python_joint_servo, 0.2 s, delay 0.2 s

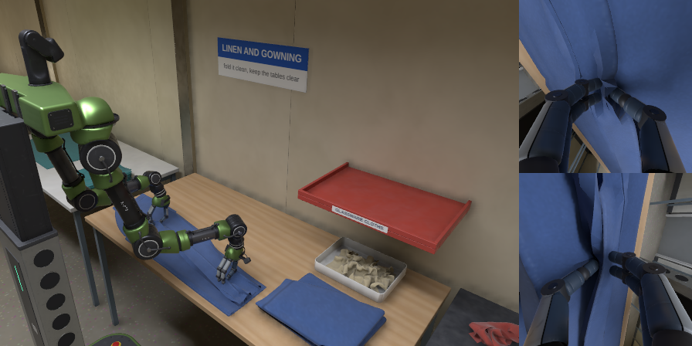R joints 23 10 82 5 -88 153, 424 -390 37, -56 -1 -83, -82 -9 56, 14, tips 0 -18 146, 12 13 147, -12 12 147. L joints -1 8 85 16 -77 158, 488 182 28, -37 0 -93, 84 -42 -34, 9, tips 0 14 146, 12 -13 147, -12 -13 147. Torso joints 690. Base. Camera -414 -1325 1107, 67 60 -43, 67 -74 1
right.servo_j([0.401, 0.169, 1.435, 0.087, -1.530, 2.664])
right.gripper.move(0.014)
right.move_thumb(0.000, -0.018, 0.146)
right.move_index(0.012, 0.013, 0.147)
right.move_middle(-0.012, 0.012, 0.147)
left.servo_j([-0.019, 0.132, 1.477, 0.279, -1.344, 2.754])
left.gripper.move(0.009)
left.move_thumb(0.000, 0.014, 0.146)
left.move_index(0.012, -0.013, 0.147)
left.move_middle(-0.012, -0.013, 0.147)
torso.move(0.690)
base.move(0.000, 0.000, 0.000)

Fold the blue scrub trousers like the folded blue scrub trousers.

right.servo_j([0.399, 0.177, 1.417, 0.087, -1.519, 2.666])
right.gripper.move(0.000)
right.move_thumb(0.000, -0.008, 0.146)
right.move_index(0.012, 0.004, 0.147)
right.move_middle(-0.012, 0.003, 0.147)
left.servo_j([-0.024, 0.140, 1.463, 0.278, -1.338, 2.757])
left.gripper.move(0.000)
left.move_thumb(0.000, 0.005, 0.146)
left.move_index(0.012, -0.003, 0.146)
left.move_middle(-0.012, -0.005, 0.147)
